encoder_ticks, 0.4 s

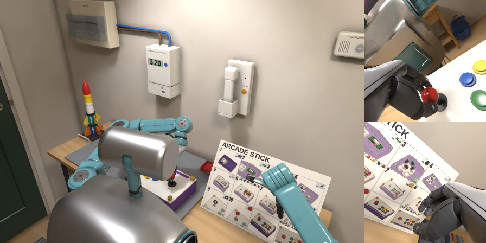R joints 152 80 -98 132 86 -97 64, 444 -344 202, 0 0 -100, 96 -26 0, 25, tips 15 27 124, 24 67 126, 6 67 125. L joints 115 29 -84 92 135 -105 -95, 437 118 125, 0 -1 -100, 97 23 0, 26, tips 14 -25 124, 24 -67 126, 6 -66 124. Torso joints 152. Base. Camera -229 -458 842, 70 54 -46, 61 -79 -1
3776,2955,931,3548,3028,946,2775,25,15,27,124,24,67,126,6,67,125,3354,2378,1088,3091,3586,853,966,26,14,-25,124,24,-67,126,6,-66,124,152,0,0,2048

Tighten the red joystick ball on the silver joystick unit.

3777,2956,932,3547,3029,946,2774,25,15,27,124,24,67,126,6,67,126,3369,2328,1070,3069,3576,781,844,29,14,-24,124,24,-68,126,6,-68,125,152,0,0,2048
